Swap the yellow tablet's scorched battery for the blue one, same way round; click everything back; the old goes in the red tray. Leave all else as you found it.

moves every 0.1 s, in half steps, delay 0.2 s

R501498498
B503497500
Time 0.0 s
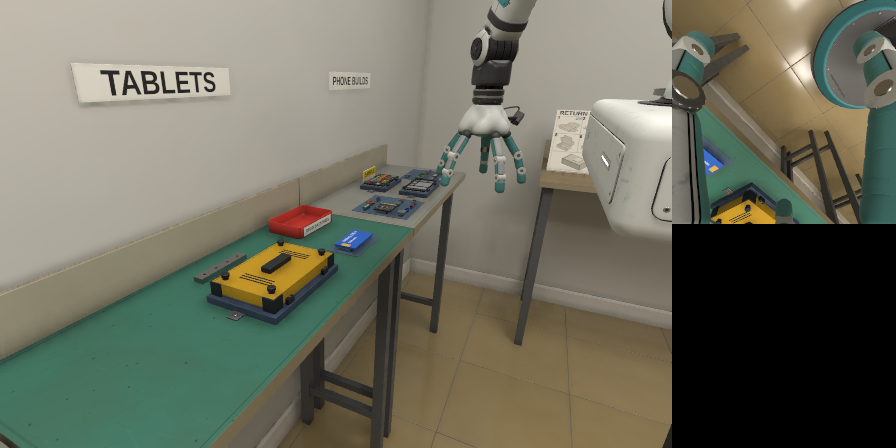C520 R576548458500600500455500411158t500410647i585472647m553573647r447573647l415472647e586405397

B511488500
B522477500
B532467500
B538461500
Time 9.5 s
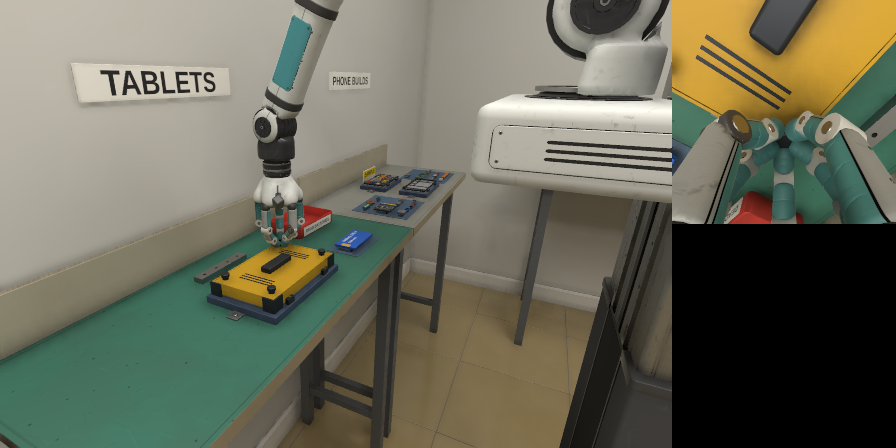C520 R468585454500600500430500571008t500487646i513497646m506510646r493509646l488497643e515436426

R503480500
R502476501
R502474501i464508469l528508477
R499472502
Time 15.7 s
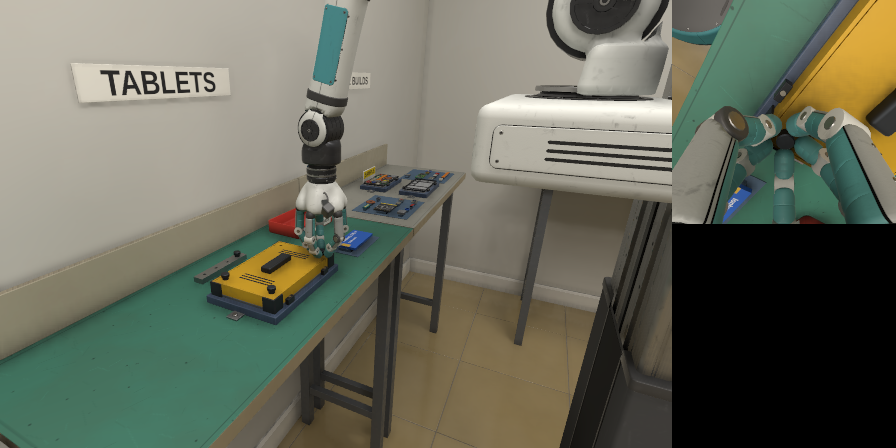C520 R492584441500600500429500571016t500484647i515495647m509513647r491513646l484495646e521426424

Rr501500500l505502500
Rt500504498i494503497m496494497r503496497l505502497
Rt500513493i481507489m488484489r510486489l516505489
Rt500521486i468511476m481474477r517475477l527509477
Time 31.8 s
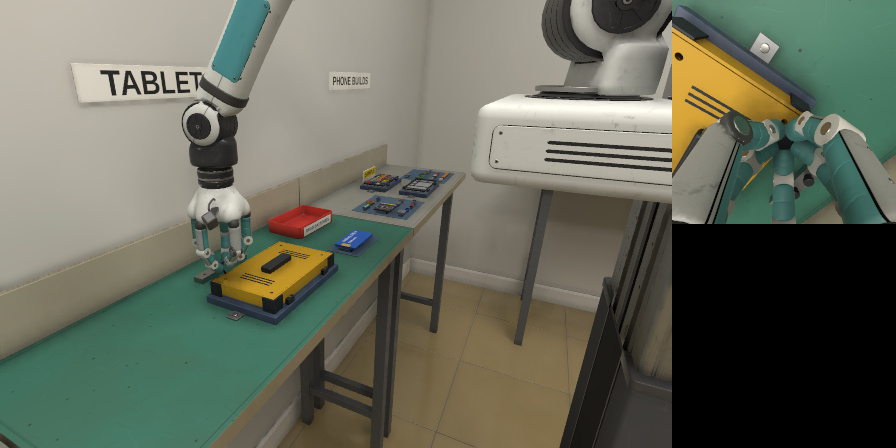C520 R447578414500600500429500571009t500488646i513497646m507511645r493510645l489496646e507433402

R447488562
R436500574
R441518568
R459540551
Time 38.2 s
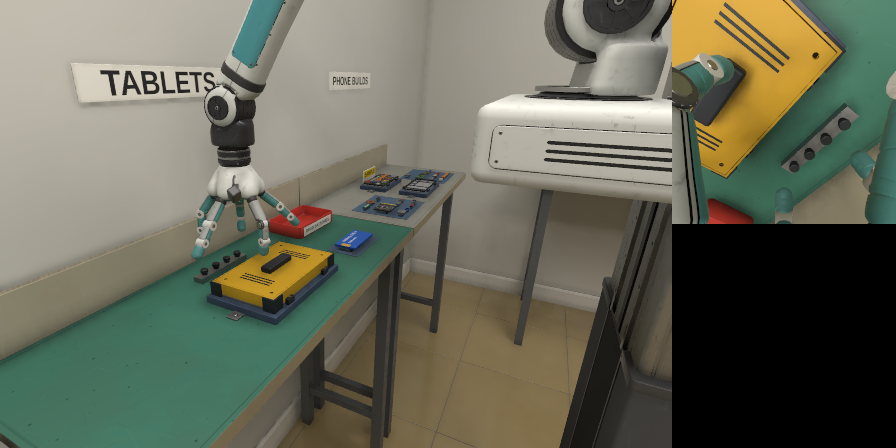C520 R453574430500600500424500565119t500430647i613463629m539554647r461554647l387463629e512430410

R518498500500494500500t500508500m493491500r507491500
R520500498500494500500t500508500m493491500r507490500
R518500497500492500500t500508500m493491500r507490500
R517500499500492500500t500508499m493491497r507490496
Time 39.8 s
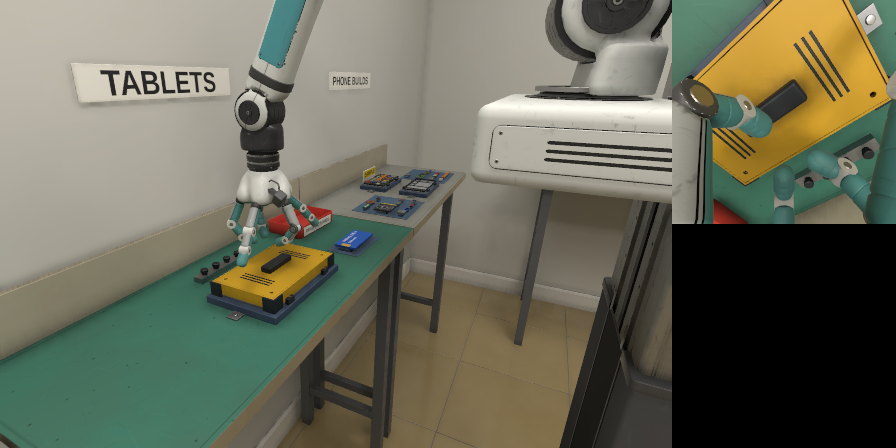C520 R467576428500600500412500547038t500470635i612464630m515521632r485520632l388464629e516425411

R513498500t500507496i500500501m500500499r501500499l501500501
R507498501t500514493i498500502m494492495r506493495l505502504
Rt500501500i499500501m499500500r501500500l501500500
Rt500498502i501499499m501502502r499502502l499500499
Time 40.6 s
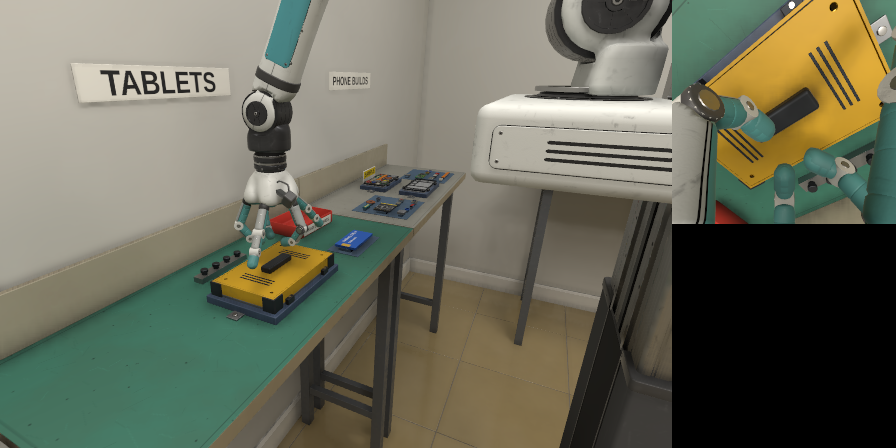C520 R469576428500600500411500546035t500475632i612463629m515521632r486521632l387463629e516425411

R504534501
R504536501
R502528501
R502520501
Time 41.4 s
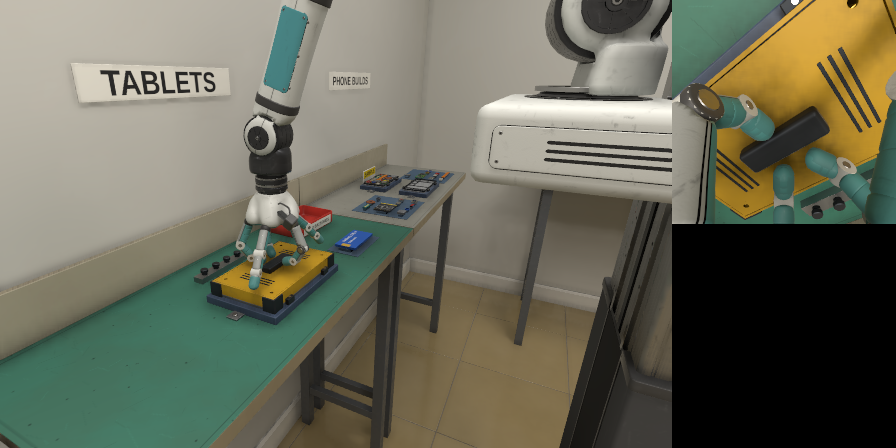C520 R469587428500600500411500546035t500475632i613463629m515521633r485520633l387464629e511432412

Rt500504500m497496500r503496500
Rt500499500m497496500r503496500
Rm497496500r501500500
Rt500502499m499499499r501498499
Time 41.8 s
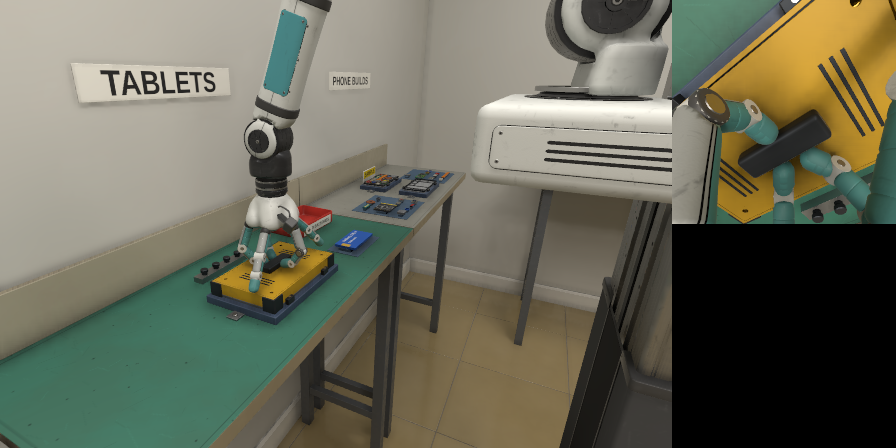C520 R469587428500600500411500546025t500478633i613463629m511516633r488516633l387464629e511433413

Rt500507497i496501503m499497497r502497497l504501504
Rt500509495i494502505m498495495r504494495l506502505
Rt500508495i494502505m497494495l506502505
R503498500t500508495i494502505m496493495r504493495l506502505
R503490500i494502505l506502505
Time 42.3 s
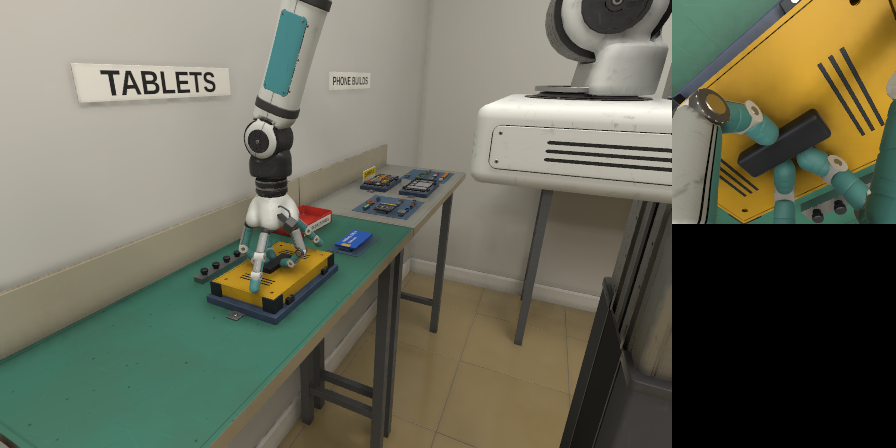C520 R469588428500600500411500546023t500480632i609465633m511516633r489516632l392465633e511433413

R503478500i494502504m497493495l506502505
R492466491i494502504r502493495l506502504
R474460475i494502504r502493496l506502504
R453466457i494502504l506502504
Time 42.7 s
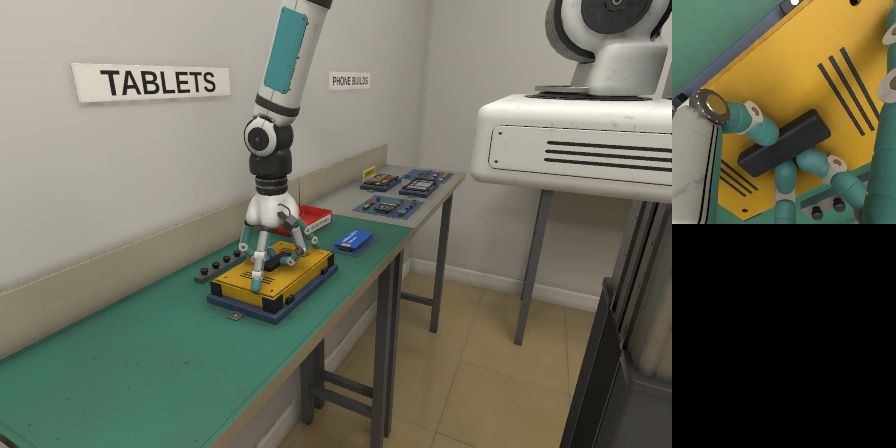C520 R469585427500600500411500546023t500480632i603467637m510516633r490516632l397467637e512430411

R436480443i494502504l507502504
R428492433i493502504
R422496431
R422496431t500509494i493502504m498493496r501492496l506502503
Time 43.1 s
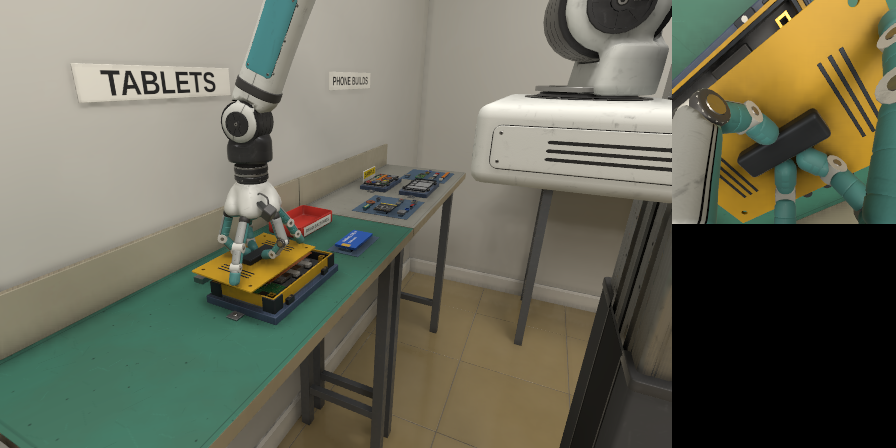C520 R455580415500600500411500546023t500479633i599468640m510516632r490516632l402468641e509431403

R425498431
R427498432t500509493i493502504l507502504
R424496432
R424496432
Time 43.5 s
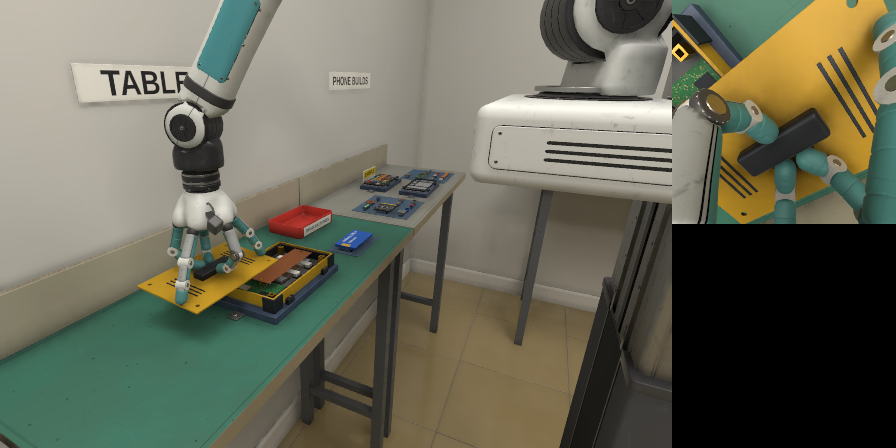C520 R440580402500600501411500546023t500479634i597468641m510516633r490516632l404469641e503438394

R425498431
R433512437t500510492i494502503m499493496r500492496
R447534452
R466552469
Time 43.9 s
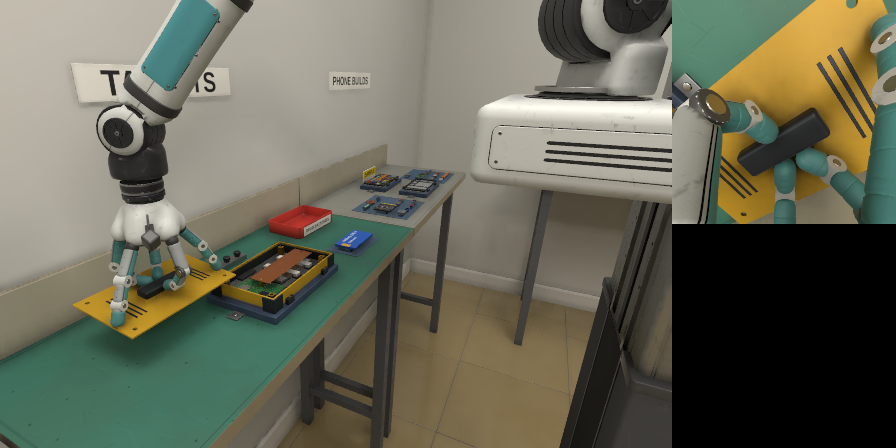C520 R421581386500600501411500546023t500479634i596469642m510516633r490516632l405469642e498450386

R485560487i494502503m500492496
R497554497
R503540500
R503526500
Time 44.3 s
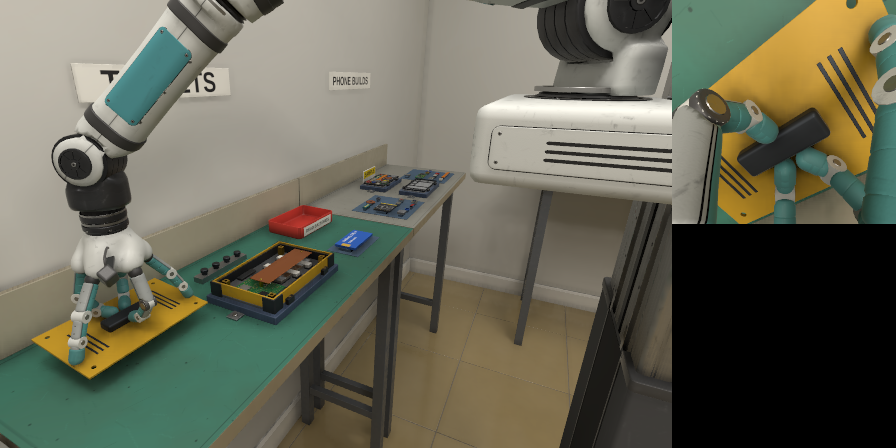C520 R416593382501600500411500546023t500479634i595469642m510516633r490516632l405469642e495464384

R503516500
R502508501r499492496
R504506501
R504504501
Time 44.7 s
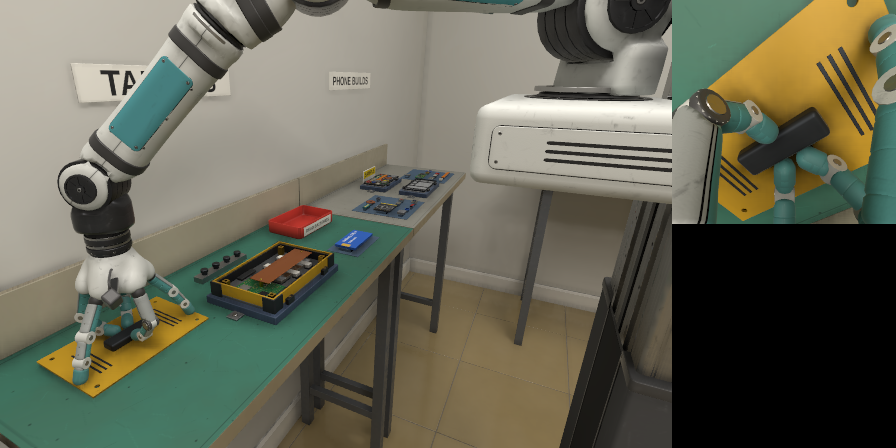C520 R416597382500600500411500546023t500479633i595468642m511515633r489515633l404468642e494468384

hold
hold
R502498501500500500500
hold
hold
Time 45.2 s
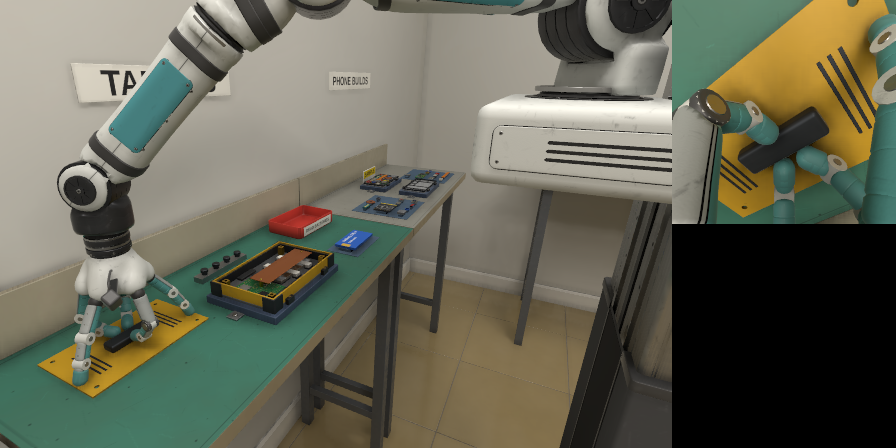C520 R416597381500600500411501546023t500479633i595468642m510515633r489515633l404468642e494469384

R504498501
R503496500500500500500
hold
hold
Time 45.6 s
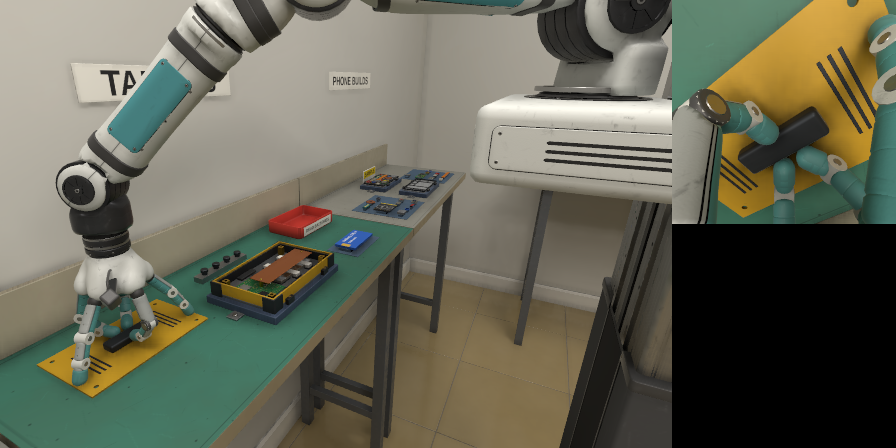C520 R416597381501600500411501546023t500479633i595469642m510515633r489515633l405468642e494469384

hold
hold
R503498503t500505496i497501502m500496498r500496498l502501501
Rt500500501i501500500m500499500r500499500l499500500
Rt500499500i499500500m500501500r500501500l500499500
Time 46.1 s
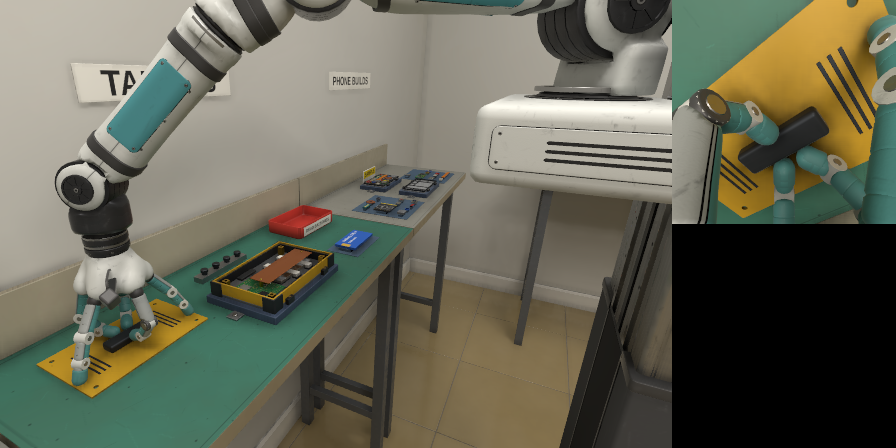C520 R416597381501600499411501546023t500479633i594469642m510515633r489515633l405468642e494469384

Rt500499500i499500500m501501500r499501500l501500500
Rt500499499l500500499
Rt500499500m501501500r499501500l501500500
Rt500495500i501500500m503504500r497504500l499500500
Ri508498495m504505500r496505500l494499497
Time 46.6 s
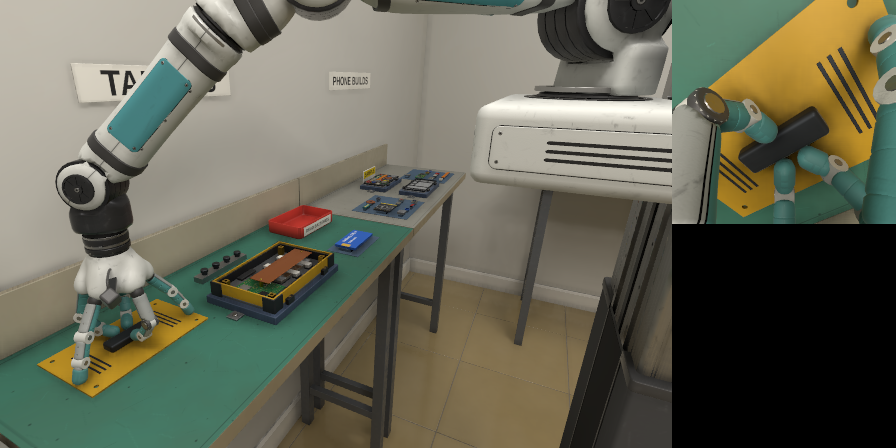C520 R416597382501600500411501546026t500477633i595469642m511517633r488517633l404468641e494469384

Ri511497493m503504499l487497491
Rt500500499i516495489l486496490
Rl489497491
Rt500501500r500500499
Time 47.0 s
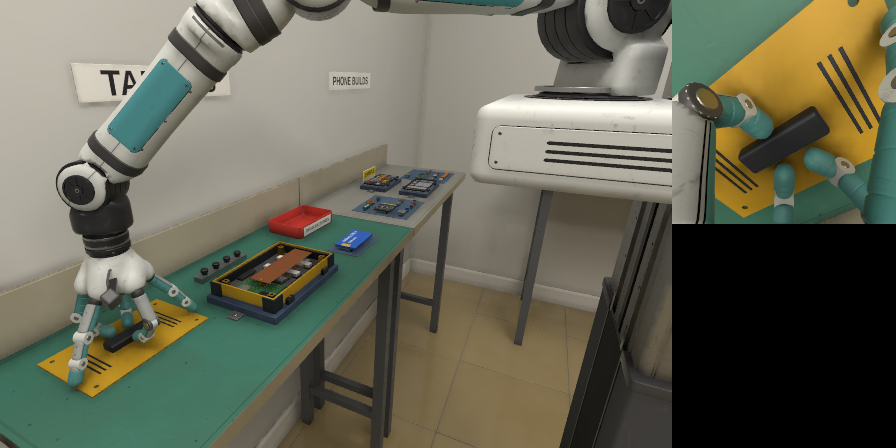C520 R416597382501600500411501546037t500473633i608465633m515521632r485521633l391465633e494469384

R503490500500500503500
R504480501
R506456502
R507426504
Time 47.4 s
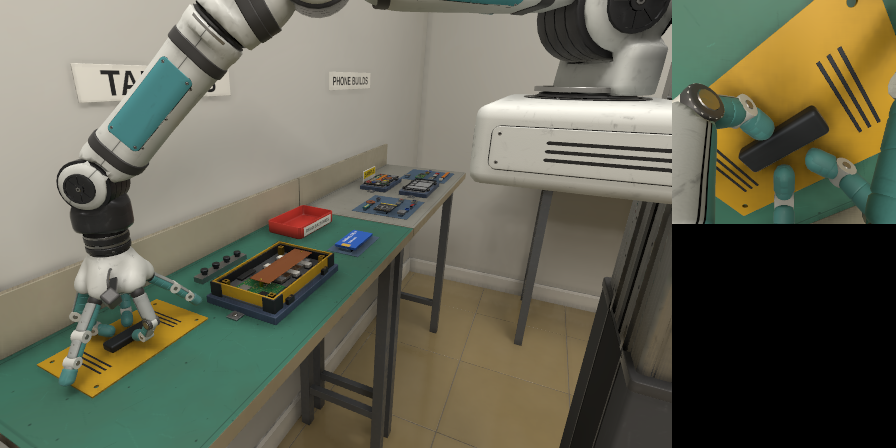C520 R416594382500600500411500546036t500474633i612463630m515521632r485521632l388464630e494466384

R516412511t500496500m503503500r498503500
R536426528t500493502m505505502r496506502
R556452548t500491505m506507505r494507505
R572478567t500494504
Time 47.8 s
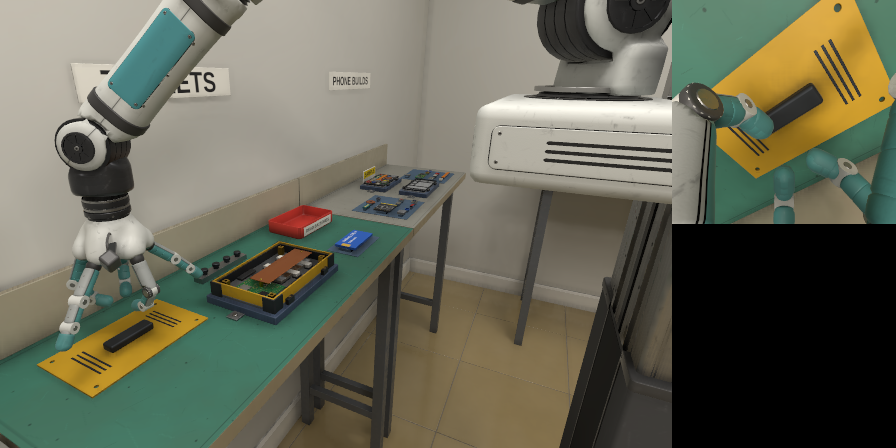C520 R420580384500600500411500546043t500470633i612463629m517524633r483524633l388464630e498451386

R582494573
R584498574
R584498574r500501500
R585498576
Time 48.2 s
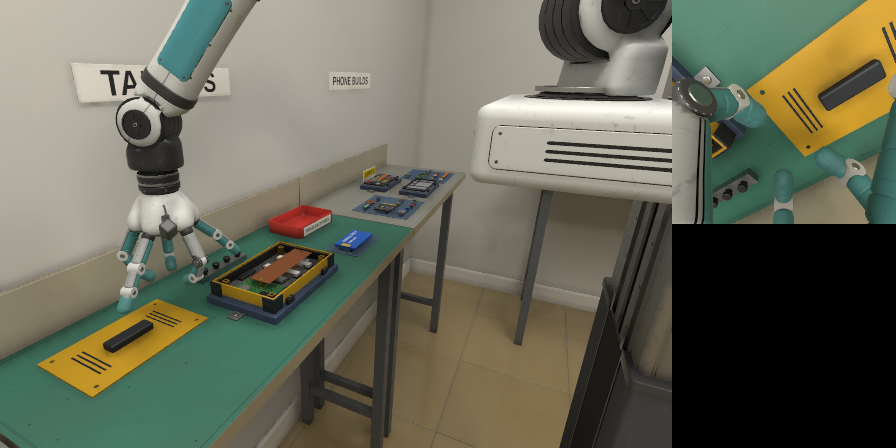C520 R436577399499600499411500546055t500465637i612463629m521529637r479528637l388464629e504438393

R585498576
R584498574
R584498572
R581498569501498498500
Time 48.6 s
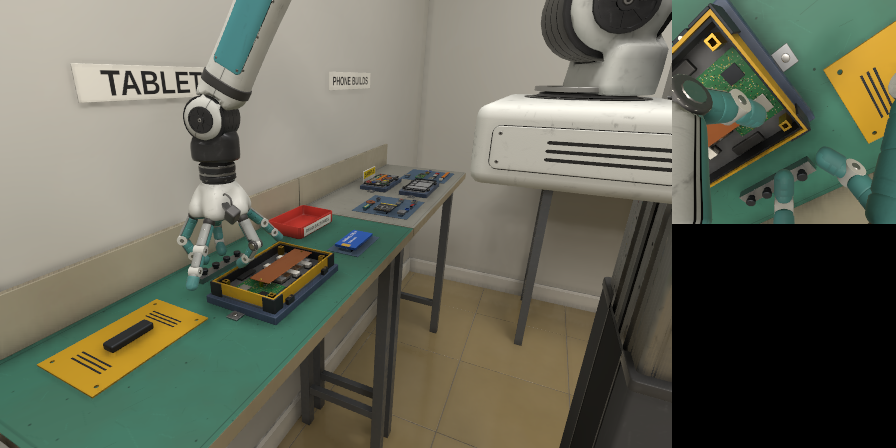C520 R456577417500600499411500546055t500465637i612463629m521529637r479529637l388464629e510430403

R568498559
R546498542
R526500522
R511500509
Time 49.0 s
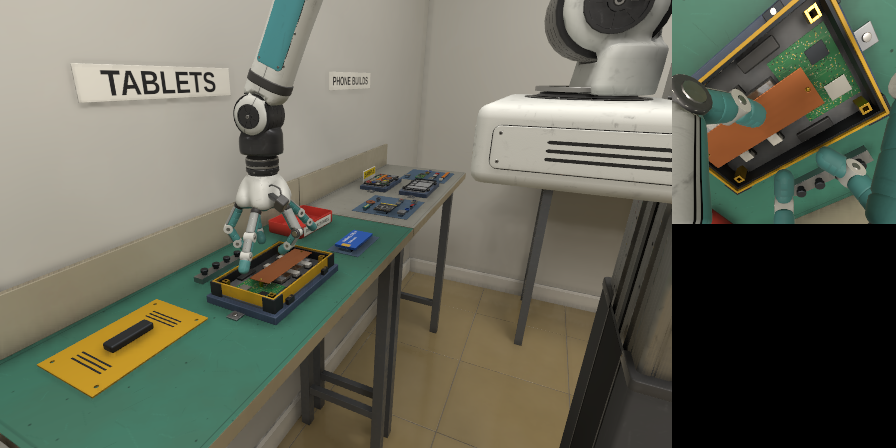C520 R468577427500600500411500545055t500465637i612463629m521529637r479529637l388464629e515426410

hold
hold
R508502512
R515510523
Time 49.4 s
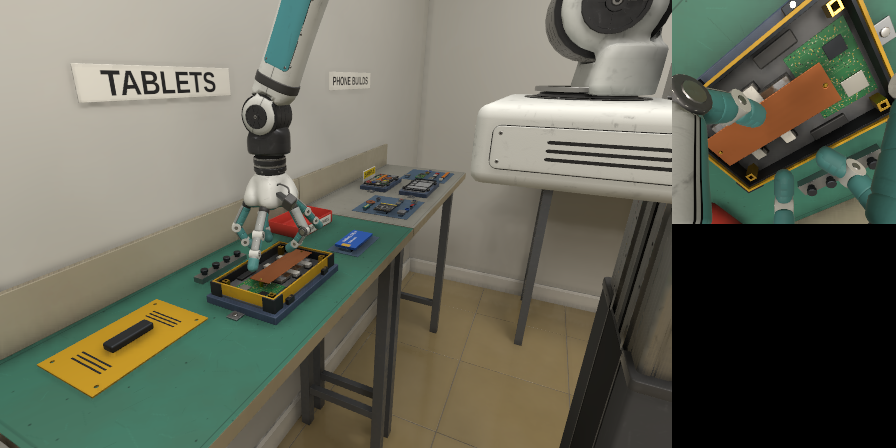C520 R469577428500600500411500545055t500465637i612463629m521529637r479529637l388464629e515425411

R516528524
R513544519
R507546511
R503536505
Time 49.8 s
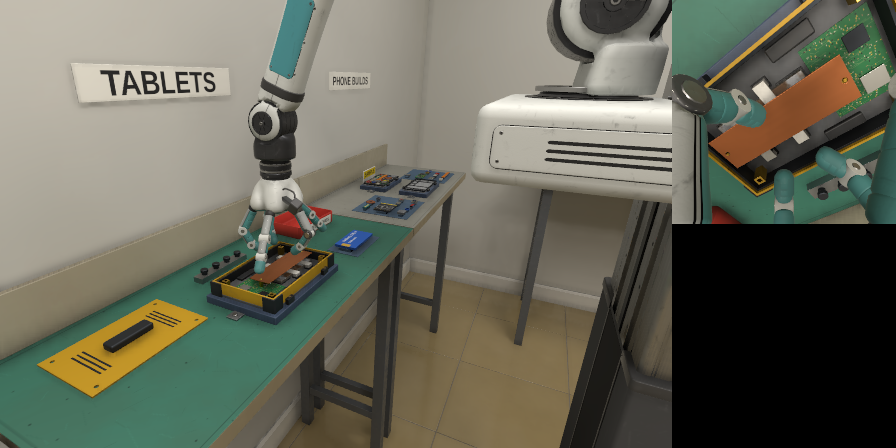C520 R471583432500600500411500545055t500465637i612463629m521529637r479529637l388464629e514430415

R503524500
R503516500t500501498m499499498r501498498
R503510500t500505495m497496495r503496495
R502504501r503496496
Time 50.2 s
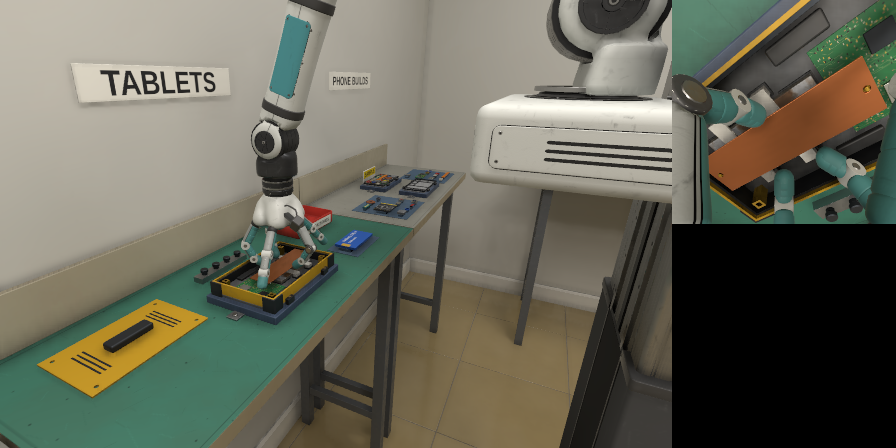C520 R471590433500600500411500545055t500465637i612463629m521528637r479529637l388464629e511434416

Rm497496498r503496498
Rt500497503m499499500r503496500
R502498501t500498504r500500499
R500500503t500501502i496501504m500499499r500500499l504501504
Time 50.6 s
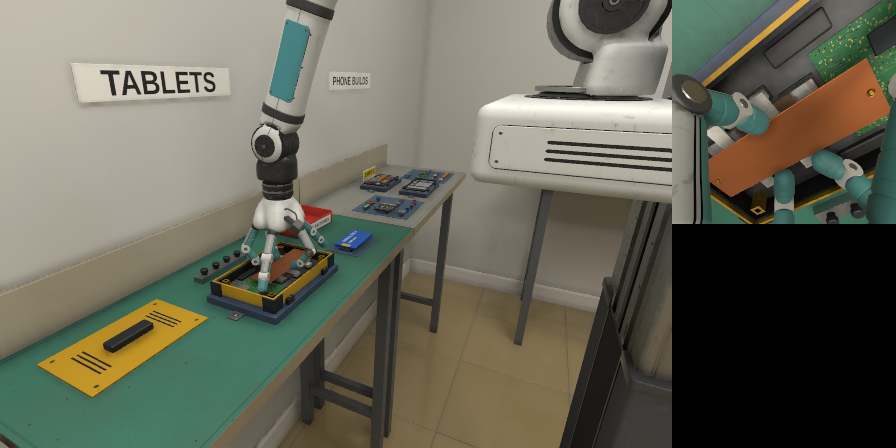C520 R471590433500600500411500545046t500468634i612463629m518525633r482525633l388464629e511435416

Rt500503499i494502505m499499499r499500499l506502505
Rt500505495i494502505m498497498r502497499l506502505
Ri494502505m498498499l506502505
Ri494502505l506502505
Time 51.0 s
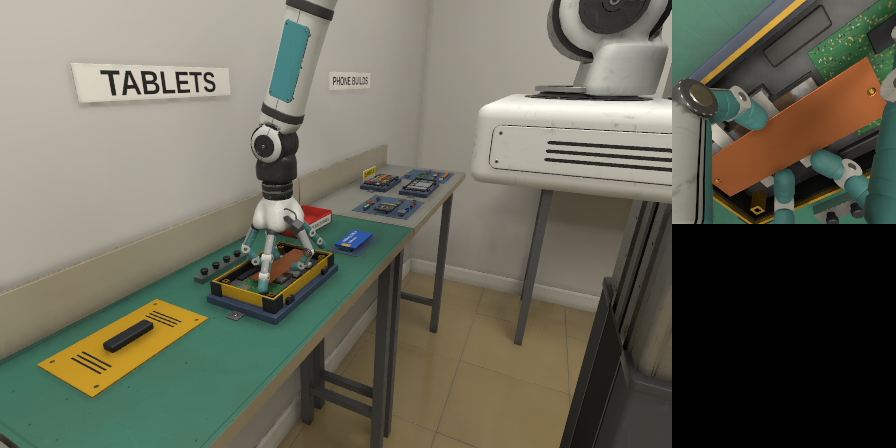C520 R471590433500600500411500545045t500468634i606465635m517524632r483524632l393466635e511435416

Ri494502504l506502504
Ri497501502l503501502
Ri498501501l502500501
Ri497501502m500499500l503501502
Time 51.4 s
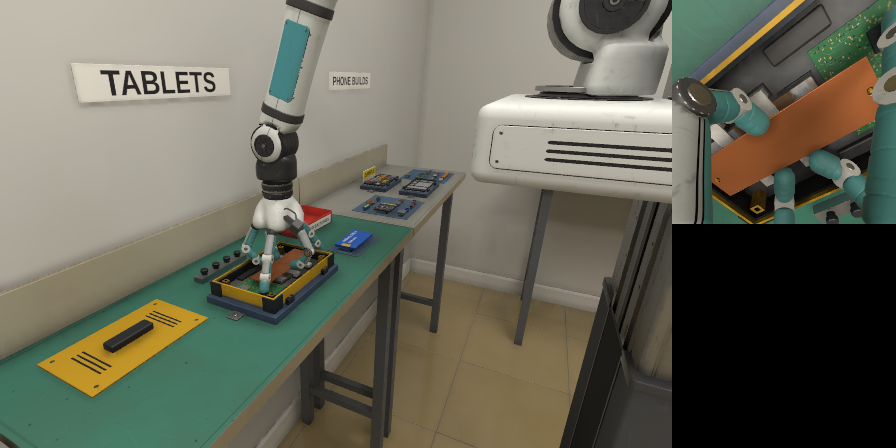C520 R471590433500600500411500545044t500468632i600467639m517524632r483524632l400467639e511435416

hold
R503496500
R503494500
R502490501
R502488501
R503486503
